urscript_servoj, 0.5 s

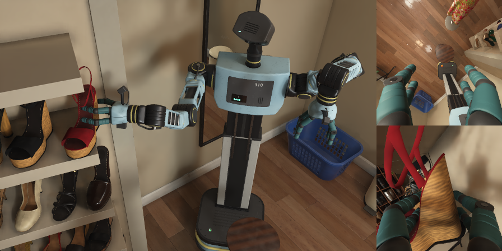R joints 81 1 11 53 86 78 -25, 600 -519 1541, 6 -100 0, -94 -5 -33, 47, tips 19 -32 130, 19 31 131, -19 41 131, -19 -40 131. L joints 147 27 -126 62 -45 104 -65, 507 219 1477, 8 -4 -100, -4 -100 4, 92, tips 19 56 134, 19 -52 135, -19 -52 135, -19 52 135. Torso joints 886. Camera 1463 -37 2304, -74 -13 -66, -18 98 1
servoj([1.4133, 0.0232, 0.1993, 0.9224, 1.5075, 1.3566, -0.4294]) # right
rq_move(148) # right
set_thumb([0.019, -0.032, 0.130]) # right
set_index([0.019, 0.031, 0.131]) # right
set_middle([-0.019, 0.041, 0.131]) # right
set_ring([-0.019, -0.040, 0.131]) # right
servoj([2.5586, 0.4659, -2.1969, 1.0804, -0.7861, 1.8175, -1.1386]) # left
rq_move(45) # left
set_thumb([0.019, 0.056, 0.134]) # left
set_index([0.019, -0.052, 0.135]) # left
set_middle([-0.019, -0.052, 0.135]) # left
set_ring([-0.019, 0.052, 0.135]) # left
set_torso([0.886])

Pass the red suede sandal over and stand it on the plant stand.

servoj([1.1461, -0.2226, 0.0795, 1.3903, 1.6210, 1.3295, -0.6403]) # right
rq_move(182) # right
set_thumb([0.019, -0.004, 0.121]) # right
set_index([0.019, -0.006, 0.116]) # right
set_middle([-0.019, -0.004, 0.116]) # right
set_ring([-0.019, 0.004, 0.117]) # right
servoj([2.5722, 0.7803, -2.1328, 1.7016, -0.9669, 1.3062, -0.9916]) # left
rq_move(13) # left
set_thumb([0.019, 0.061, 0.131]) # left
set_index([0.019, -0.061, 0.131]) # left
set_middle([-0.019, -0.061, 0.131]) # left
set_ring([-0.019, 0.061, 0.131]) # left
